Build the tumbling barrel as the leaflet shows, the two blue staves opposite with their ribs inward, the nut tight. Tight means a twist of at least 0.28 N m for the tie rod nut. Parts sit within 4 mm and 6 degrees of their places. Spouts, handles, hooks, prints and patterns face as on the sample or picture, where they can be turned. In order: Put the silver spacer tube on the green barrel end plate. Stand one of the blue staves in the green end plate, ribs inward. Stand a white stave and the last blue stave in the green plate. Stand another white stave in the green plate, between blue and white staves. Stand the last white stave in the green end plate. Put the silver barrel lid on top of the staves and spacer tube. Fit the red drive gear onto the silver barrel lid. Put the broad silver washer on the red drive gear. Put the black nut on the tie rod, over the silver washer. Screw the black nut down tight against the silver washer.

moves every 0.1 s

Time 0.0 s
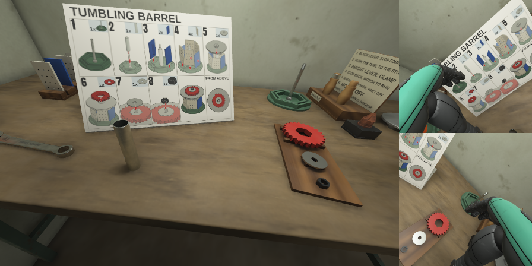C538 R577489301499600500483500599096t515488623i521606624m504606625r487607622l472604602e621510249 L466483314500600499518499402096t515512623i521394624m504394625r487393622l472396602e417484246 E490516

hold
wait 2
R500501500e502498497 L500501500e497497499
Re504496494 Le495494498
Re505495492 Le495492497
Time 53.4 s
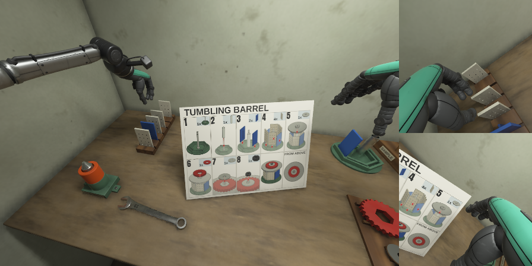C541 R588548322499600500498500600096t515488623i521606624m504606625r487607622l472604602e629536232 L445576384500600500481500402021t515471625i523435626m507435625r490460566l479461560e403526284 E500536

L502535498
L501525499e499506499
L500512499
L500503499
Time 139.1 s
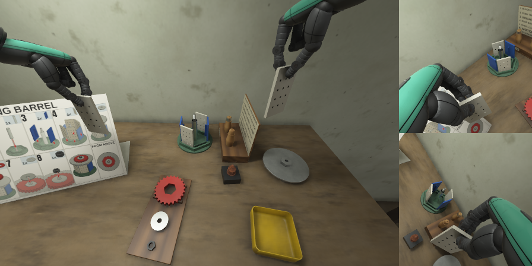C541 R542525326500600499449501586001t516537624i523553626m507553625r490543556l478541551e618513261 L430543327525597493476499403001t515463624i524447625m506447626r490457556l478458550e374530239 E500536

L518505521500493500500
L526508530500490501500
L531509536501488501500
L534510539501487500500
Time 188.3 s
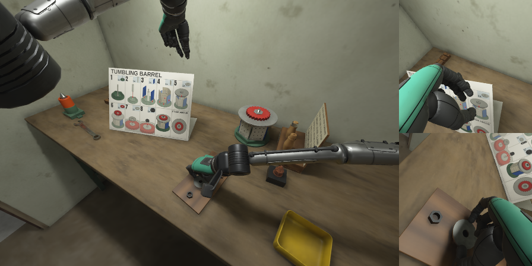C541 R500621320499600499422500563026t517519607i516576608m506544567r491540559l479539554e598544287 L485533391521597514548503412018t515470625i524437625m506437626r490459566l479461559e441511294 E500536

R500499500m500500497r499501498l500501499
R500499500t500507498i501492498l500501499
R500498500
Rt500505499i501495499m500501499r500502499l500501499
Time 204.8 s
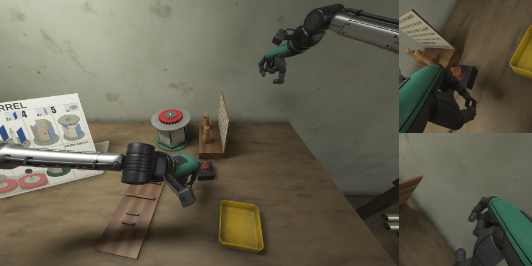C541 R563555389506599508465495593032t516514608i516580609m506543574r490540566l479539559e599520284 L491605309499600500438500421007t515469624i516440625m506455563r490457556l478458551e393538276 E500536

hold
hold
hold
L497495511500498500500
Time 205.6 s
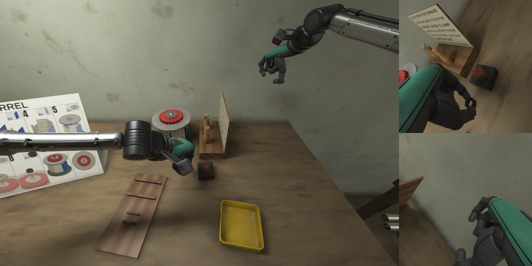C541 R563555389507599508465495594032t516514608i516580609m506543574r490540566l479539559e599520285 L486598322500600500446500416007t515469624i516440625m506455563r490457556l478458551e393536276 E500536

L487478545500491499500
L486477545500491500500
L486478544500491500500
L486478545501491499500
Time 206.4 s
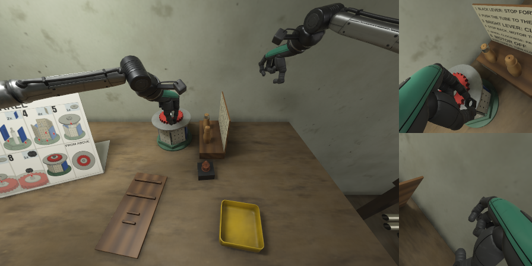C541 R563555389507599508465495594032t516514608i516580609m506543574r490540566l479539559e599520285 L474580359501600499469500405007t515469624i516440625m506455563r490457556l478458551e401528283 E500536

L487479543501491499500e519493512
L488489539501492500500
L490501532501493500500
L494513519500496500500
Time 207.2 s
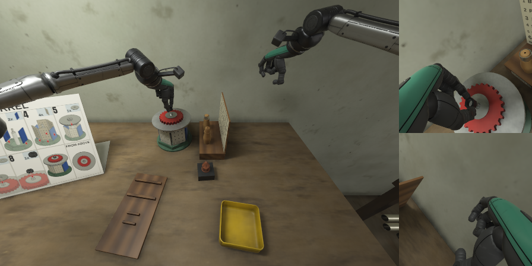C541 R563556389507599508465495594032t516514608i516580609m506543574r490540566l479539559e599520285 L467580381502600500483500401007t515469624i516440625m506455563r490457556l478458551e410530289 E500536

hold
hold
L501502500501499500500
L501503500
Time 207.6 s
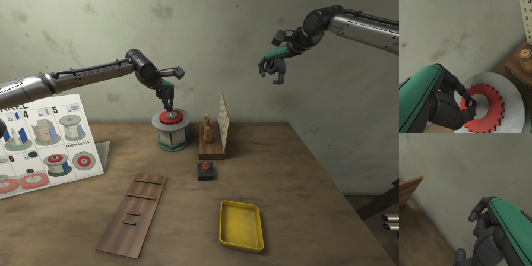C541 R563556389507599508465495594032t516514608i516580609m506543574r490540566l479539559e599520285 L467581381502600500484501401007t515469624i516440625m506455563r490457556l478458551e410530289 E500536

L501504500501499501500
L501504500501499501500
L501504499501499500500
L501503500501499500500
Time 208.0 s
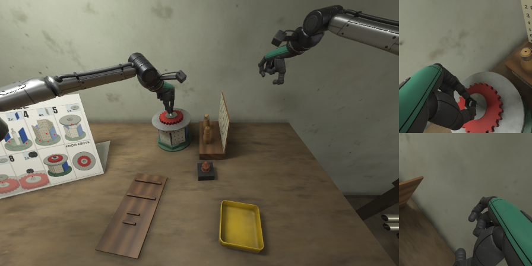C541 R563556389507599508465495594032t516514608i516580609m506543574r490540566l479539559e599520285 L468583381501600502485502401007t515469624i516440625m506455563r490457556l478458551e410531289 E500536

L500502500
L500502500
L500502500
L500502500
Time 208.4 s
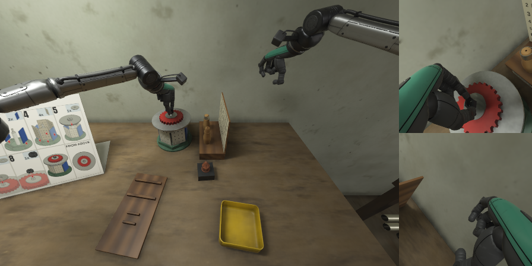C541 R563556389507599508465495594032t516514608i516580609m506543574r490540566l479539559e599520285 L468584381501600502486502401007t515469624i516440625m506455563r490457556l478458551e410531289 E500536

L500502499
hold
L500501500
hold
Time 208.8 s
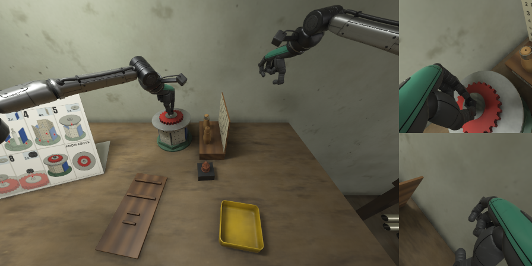C541 R563556389507599508465495594032t516514608i516580609m506543574r490540566l479539559e599520285 L468584381501600502486502401007t515469624i516440625m506455563r490457556l478458551e410531289 E500536

hold
hold
hold
L499501500
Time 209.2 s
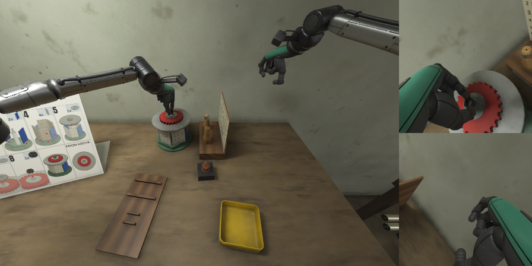C541 R563556389507599508465495594032t516514608i516580609m506543574r490540566l479539559e599520285 L468584381501600502486502401007t515468624i515439626m506455563r490457556l478458551e410532289 E500536

L501499499t501493499i502510497
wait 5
L501500499t501496499i501506499
Lt500499500i500501500
Lt500501500i500499500
Lt500502500i500499500
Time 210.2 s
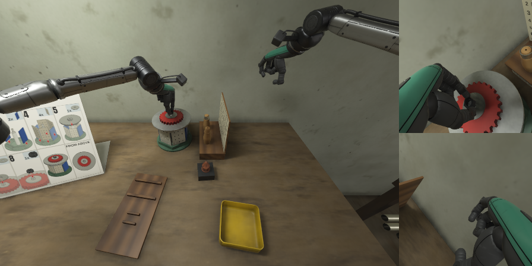C541 R563556389507599508465495594032t516514608i516580609m506543574r490540566l479539559e599520285 L468584381501600502486502401009t515469625i516437626m506455563r490457556l478458551e410532289 E500536

Lt500503500i500498500
Lt500503500
Lt500507500i499493499m500500502r500501502l500501501
Lt500511499i499489499m500502507r500501504l501502505
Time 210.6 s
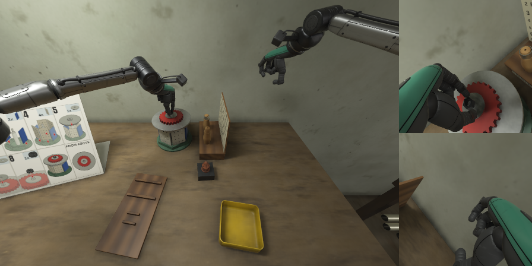C541 R563556389507599508465495594032t516514608i516580609m506543574r490540566l479539559e599520285 L468584381501600502486502401016t514475625i515432626m506455564r490458557l478459552e410532289 E500536

Lm500501504l500501503
Lt501505500m500501507r500502506l501502504
Lm500500505l500501504
Lm500500505r500500503
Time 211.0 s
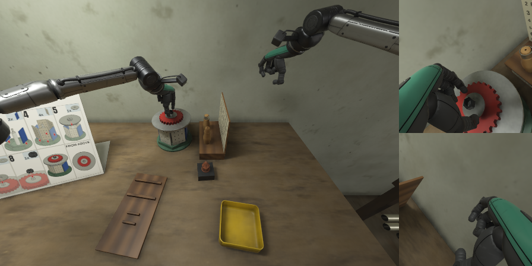C541 R563556389507599508465495594032t516514608i516580609m506543574r490540566l479539559e599520285 L468584381501600502486502401027t515482624i515425625m506456572r490460563l479461557e410532289 E500536

L500500497r500500502l500500502
L500501492498500501500r500500502l501500502
L499501491
L500500494
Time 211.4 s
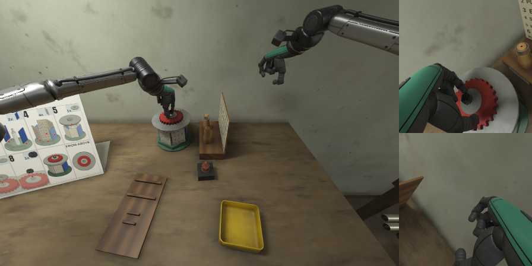C541 R563556389507599508465495594032t516514608i516580609m506543574r490540566l479539559e599520285 L468585378500600500486501401027t515482625i515425625m506456574r490460566l479461560e409531289 E500536

hold
hold
L502499496499500500500
L504499492
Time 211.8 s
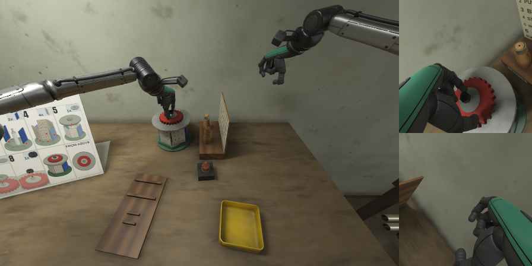C541 R563556389507599508465495594032t516514608i516580609m506543574r490540566l479539559e599520285 L468585377500600500486500401028t515482625i514422625m506456574r490460566l479461560e409531288 E500536

L505499489
L503499488i501504500
L499499487i501506500
L495500488i501508500
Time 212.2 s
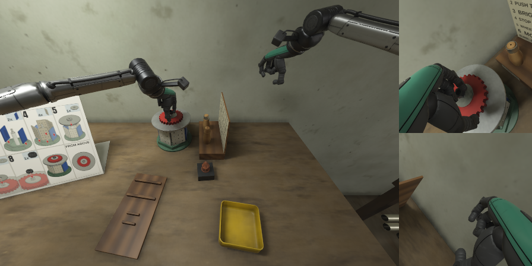C541 R563556389506599508465495594032t516514608i516580609m506543574r490540566l479539559e599520285 L469585372500600500485500401029t515482625i516421626m506456574r490460566l479461560e406531287 E500536

L490500492i500509500
L486500496i499506499
L485500502
L488500506i499499500
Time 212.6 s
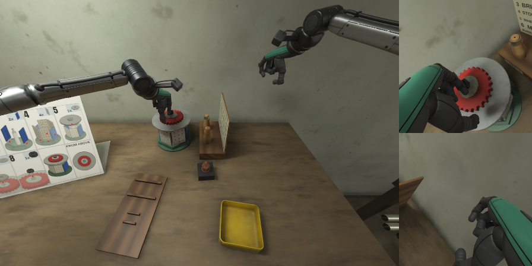C541 R563556389507599508465495594032t516514608i516580609m506543574r490540566l479539559e599520285 L465585371500600500485500401024t515482625i515430625m506456574r490460566l479461560e403531285 E500536

L493500509i499497501
L497500510i499495501
L502500511i500494500
L506500510i500495500
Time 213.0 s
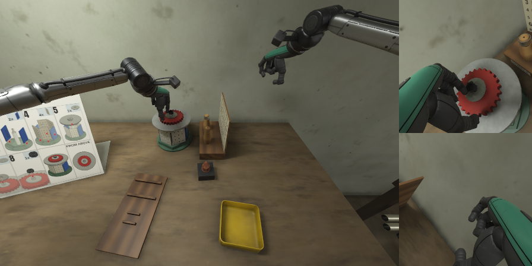C541 R563556389507599508465495594032t516514608i516580609m506543574r490540566l479539559e599520285 L463585376500600499486499401025t515482625i515428625m506456574r490460566l479461560e405532286 E500536

L510500507i500494500
L513500503i500495500e510496506
L514500498i501498500
L512499494i501501500
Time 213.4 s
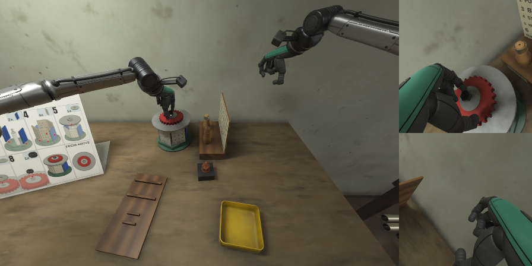C541 R563556389507599508465495594032t516514608i516580609m506543574r490540566l479539559e599520285 L468585376500600499486500401029t515482625i515421625m506456574r490460566l479461560e408531288 E500536

L507500491i501503500
L502499489
L498500488i500505500
L494500490i500505500
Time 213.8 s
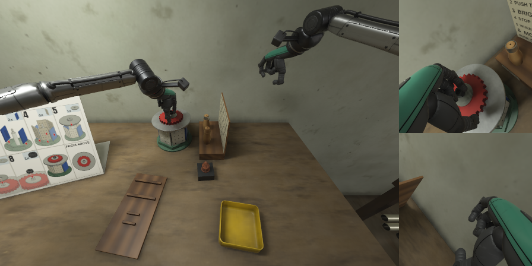C541 R563556389507599508465495594032t516514608i516580609m506543574r490540566l479539559e599520285 L470585372500600500485500401029t515482625i516421626m506456574r490460566l479461560e406531287 E500536

L490500493i499506500
L486500496
L484500501i498503500
L486500506i498499500
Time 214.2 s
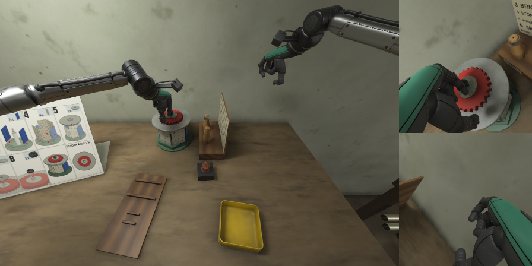C541 R563556389507599508465495594032t516514608i516580609m506543574r490540566l479539559e599520285 L465585371500600500485500401024t515482625i515429625m506456574r490460566l479461560e403531285 E500536

L491500510
L497500511i500497500
L503500511i500496500
L507500510i500495500
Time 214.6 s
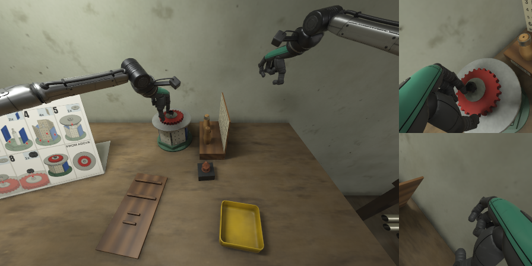C541 R563556389507599508465495594032t516514608i516580609m506543574r490540566l479539559e599520285 L464585376500600499486499401026t515482625i514426625m506456574r490460566l479461560e405532286 E500536

L510499507
L513499503i501497500
L513500498
L512500494i501501500
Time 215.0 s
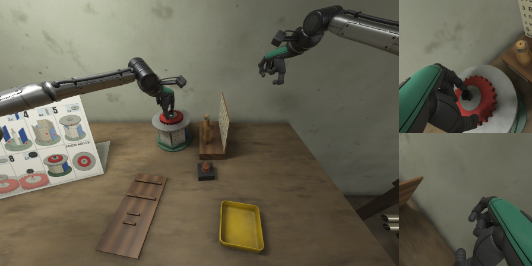C541 R563556389507599508465495594032t516514608i516580609m506543574r490540566l479539559e599520285 L468585377500600500486500401029t515482625i515420625m506456574r490460566l479461560e408532288 E500536

L508500490i501504500e500495500
L503499488
L498499488i500505500
L494500489i500507500
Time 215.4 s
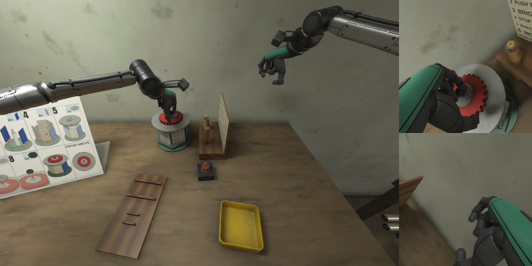C541 R563556389507599508465495594032t516514608i516580609m506543574r490540566l479539559e599520285 L469585372500600500485500401029t515482625i516420626m506456574r490460566l479461560e406531287 E500536

L490500492i500508500
L486499496
L485500501500499501500i498503499
L487500506
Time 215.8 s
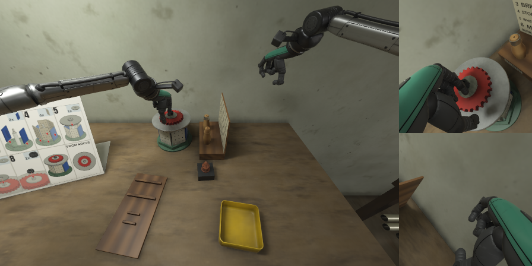C541 R563556389507599508465495594032t516514608i516580609m506543574r490540566l479539559e599520285 L465585371500600500485500401024t515482625i516429625m506456574r490460566l479461560e403531285 E500536

L492500509i499498500
L497500511i499496501
L502500511i500495501
L506500510i500496500
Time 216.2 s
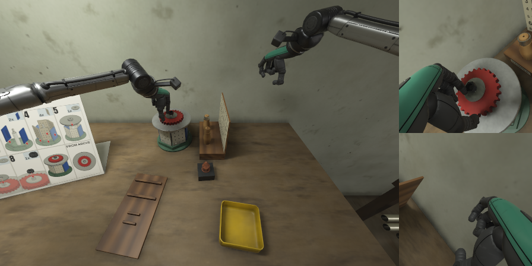C541 R563556389507599508465495594032t516514608i516580609m506543574r490540566l479539559e599520285 L464585376500600500486499401025t515482625i515427625m506456574r490460566l479461560e405532286 E500536

L510500507i500495500
L512500504
L509499501
hold
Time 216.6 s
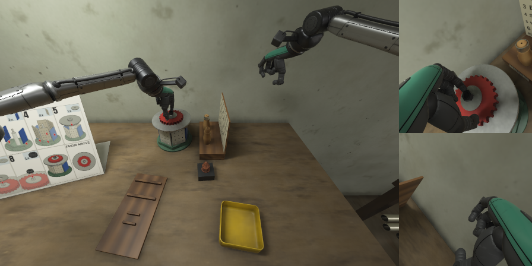C541 R563556389507599508465495594032t516514608i516580609m506543574r490540566l479539559e599520285 L467586377500600500486499401028t515482625i514422626m506456574r490460566l479461560e408532288 E500536

Li501502500
Li501503500
hold
Li500504500
hold
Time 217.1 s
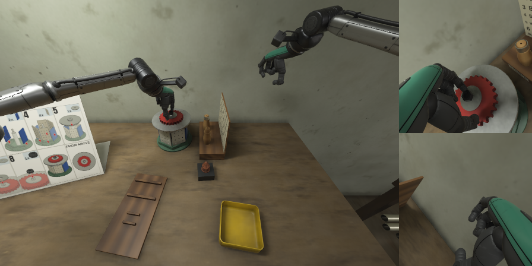C541 R563556389507599508465495594032t516514608i516580609m506543574r490540566l479539559e599520285 L467585377500600500486500401028t515482625i515422626m506456574r490460566l479461560e408532288 E500536

L499499499i500504499
Li500505499
hold
hold
L503500496i500506500
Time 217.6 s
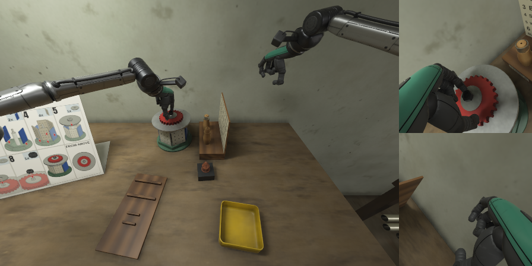C541 R563556389507599508465495594032t516514608i516580609m506543574r490540566l479539559e599520285 L467585377500600500486500401028t515482625i515423625m506456574r490460566l479461560e408532288 E500536

L507501492
L507501489500500499500
L504500488i501509499
L499500487i501511499
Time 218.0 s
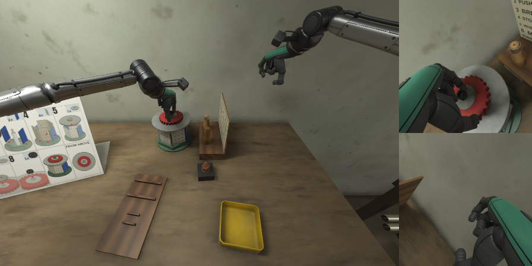C541 R563556389507599508465495594032t516514608i516580609m506543574r490540566l479539559e599520284 L470586374501600500485500401029t515482625i515420626m506456574r490460566l479461560e407532287 E500536

L494500487i501512498
L489500491e491495494
L487500496i499503499e491497494
L488500501i499496501e494500496
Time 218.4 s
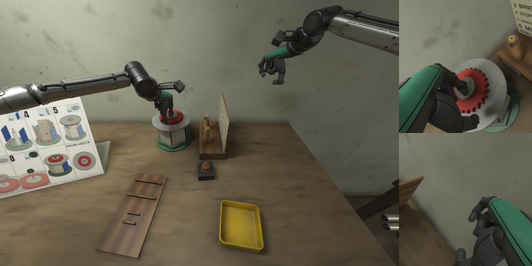C541 R563555389507599508465495593032t516514608i516580609m506543574r490540566l479539559e599520285 L466585371500600500486500401023t515482625i516431624m506456574r490460566l479461560e403531285 E500536

L490500505i499494501
L494498509
L497500510i500495501
L502500511i500495501
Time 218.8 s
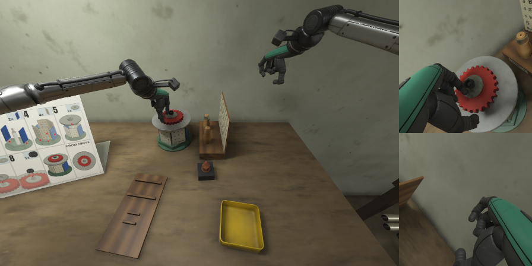C541 R563555389507599508465495594032t516514608i516580609m506543574r490540566l479539559e599520285 L463585374500600500486500401024t515482625i515429625m506456574r490460566l479461560e403531285 E500536

L506501510i500494501
L511500508i500494501
L513500504i500495500
L514500498
